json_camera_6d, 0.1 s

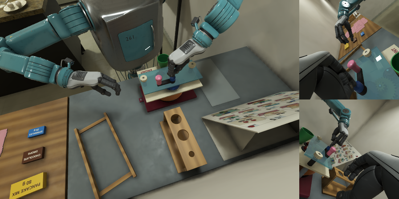R -137 -27 492, 56 48 67, 81 -16 -56, 36, tips 15 21 125, 24 72 126, 6 72 125. L 92 -95 511, -7 57 82, 85 -39 35, 0, tips 21 -44 80, 17 -47 124, 6 -44 75. Base. Camera 603, -8 -49 -87
{"right": {"position": [-0.137, -0.027, 0.492], "rotation": [0.158, -0.863, 0.480, 0.811, -0.164, -0.561], "gripper": 0.036, "thumb": [0.015, 0.021, 0.125], "index": [0.024, 0.072, 0.126], "middle": [0.006, 0.072, 0.125]}, "left": {"position": [0.092, -0.095, 0.511], "rotation": [-0.517, -0.721, 0.461, 0.853, -0.390, 0.347], "gripper": 0.000, "thumb": [0.021, -0.044, 0.080], "index": [0.017, -0.047, 0.124], "middle": [0.006, -0.044, 0.075]}, "base": [0.000, 0.000, 0.000]}

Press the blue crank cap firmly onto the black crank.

{"right": {"position": [-0.137, -0.027, 0.492], "rotation": [0.157, -0.863, 0.480, 0.811, -0.164, -0.561], "gripper": 0.035, "thumb": [0.015, 0.022, 0.125], "index": [0.024, 0.072, 0.125], "middle": [0.006, 0.072, 0.125]}, "left": {"position": [0.094, -0.092, 0.517], "rotation": [-0.517, -0.721, 0.462, 0.853, -0.390, 0.346], "gripper": 0.000, "thumb": [0.021, -0.044, 0.080], "index": [0.017, -0.048, 0.124], "middle": [0.006, -0.044, 0.074]}, "base": [0.000, 0.000, 0.000]}
